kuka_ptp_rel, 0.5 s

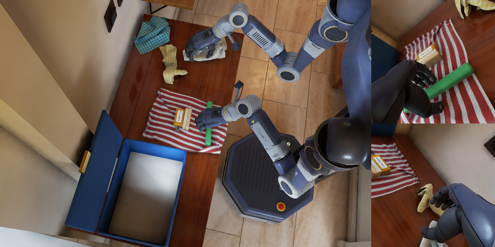R joints 9 14 2 107 23 -85 -30, 491 -196 120, 8 4 -100, 90 42 9, 51, tips 15 14 124, 21 80 125, 4 80 125, -13 81 122, -28 83 109. L joints -54 0 12 103 -29 -79 51, 396 30 21, 0 0 -100, -99 -16 0, 46, tips 15 -17 125, 21 -77 125, 4 -78 125, -12 -78 122, -28 -80 109. Torso joints 620. Base. Camera 402 538 1233, 7 -37 -93, -97 -23 2

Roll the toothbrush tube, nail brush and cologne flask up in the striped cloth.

R: PTP_REL {A1 -0.08, A2 0.10, A3 -0.09, A4 -0.06, A5 -0.21, A6 -0.02, A7 0.07}
R: GRIP(51.8)
L: PTP_REL {A1 0.02, A2 0.05, A3 0.03, A4 -0.06, A5 0.02, A6 0.02, A7 -0.05}
L: GRIP(34.5)
L: SET_thumb({thumb_x -0.1, thumb_y -6.3, thumb_z 0.0})
L: SET_index({index_x 0.8, index_y 4.9, index_z -0.2})
L: SET_middle({middle_x 0.0, middle_y 5.1, middle_z 0.0})
L: SET_ring({ring_x 0.0, ring_y 4.8, ring_z 0.0})
L: SET_little({little_x 0.3, little_y 4.8, little_z -0.1})
